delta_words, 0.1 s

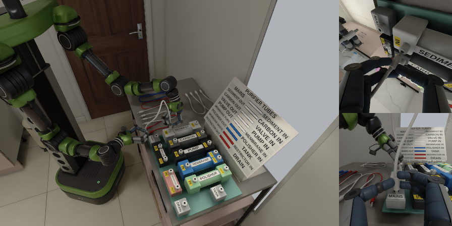R -113 784 667, 92 -1 40, 39 -9 -91, 4, tips 0 -10 125, 12 11 130, -12 12 131. L 15 788 697, -20 66 -73, 85 49 21, 0, tips 0 7 128, 12 -15 132, -12 0 127. Base. Camera 1757, 1 70 72, 100 -1 0

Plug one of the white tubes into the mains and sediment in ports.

R right 0 close 4t500519486i500481487m500480487 L left 1 down 13t500489493i500516493m500502498 B500500500
